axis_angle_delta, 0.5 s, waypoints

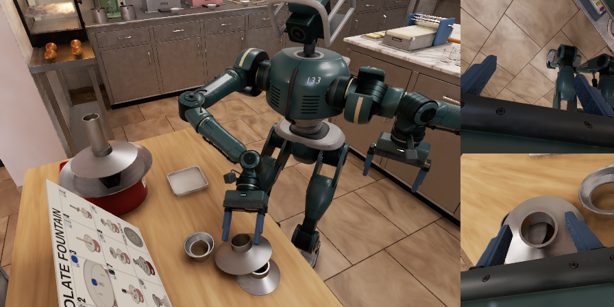R 604 92 63, 80 34 -49, 24 -94 -24, 76. L 279 359 151, 0 0 -100, 0 -100 0, 110. Base. Camera 1003 349 668, -66 -47 -58, -56 83 -2

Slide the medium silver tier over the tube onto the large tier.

right position: 0.4 0.1 -0.2; gripper: 6.4
left position: 0.0 0.0 0.0
base: 0.0 0.0 0.0
